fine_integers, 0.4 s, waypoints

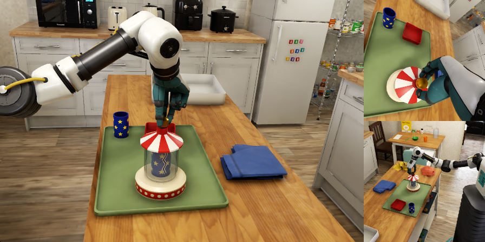R 521 -486 206, -14 -10 -98, 82 54 -17, 28, tips 15 24 124, 24 67 125, 7 68 125, -10 43 56, -22 42 51. Base. Camera 83 -1068 535, 59 69 -41, 77 -63 6
52088,-48597,20614,-14456,-26926,2421,2823,1478,2403,12443,2396,6696,12541,669,6757,12532,-1047,4250,5601,-2185,4168,5074,0,0,0

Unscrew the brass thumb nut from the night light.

52139,-48597,20655,-24167,-17762,1566,2996,1488,2351,12439,2346,6947,12530,669,6899,12530,-1047,4250,5801,-2185,4118,5324,-3,-7,0
